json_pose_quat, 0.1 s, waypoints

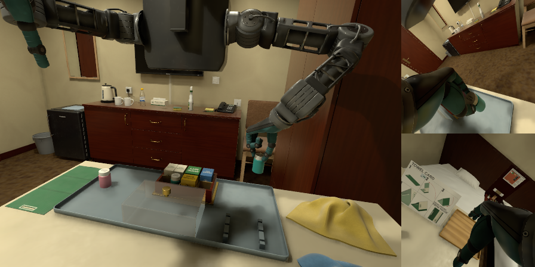R 629 -92 1212, 0 0 -100, 100 0 0, 96, tips 15 -12 123, 21 106 124, 4 106 125, -13 107 122. L 253 315 959, -1 -1 -100, 66 75 -1, 14, tips 15 -26 124, 16 -65 125, 7 -44 66, -10 -41 58. Camera 862 239 1204, -94 -18 -30, -20 98 4
{"right": {"position": [0.629, -0.092, 1.212], "rotation": [0.000, -0.707, -0.707, 0.000], "gripper": 0.096, "thumb": [0.015, -0.012, 0.123], "index": [0.021, 0.106, 0.124], "middle": [0.004, 0.106, 0.125], "ring": [-0.013, 0.107, 0.122]}, "left": {"position": [0.253, 0.315, 0.959], "rotation": [0.001, -0.353, -0.936, 0.008], "gripper": 0.014, "thumb": [0.015, -0.026, 0.124], "index": [0.016, -0.065, 0.125], "middle": [0.007, -0.044, 0.066], "ring": [-0.010, -0.041, 0.058]}}

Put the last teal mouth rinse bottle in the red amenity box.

{"left": {"position": [0.260, 0.269, 0.968], "rotation": [0.002, -0.352, -0.936, 0.009], "gripper": 0.001, "thumb": [0.016, -0.043, 0.120], "index": [0.018, -0.049, 0.120], "middle": [0.007, -0.044, 0.063], "ring": [-0.010, -0.041, 0.057]}}
